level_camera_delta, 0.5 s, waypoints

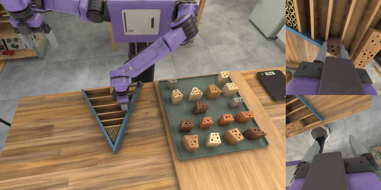R -423 435 552, 0 100 0, -100 0 0, 94. L -97 709 421, -1 100 0, -15 0 99, 38. Base. Camera 787, 0 83 56, 100 0 0

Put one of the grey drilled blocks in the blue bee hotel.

R500500500 L500499500500500500515
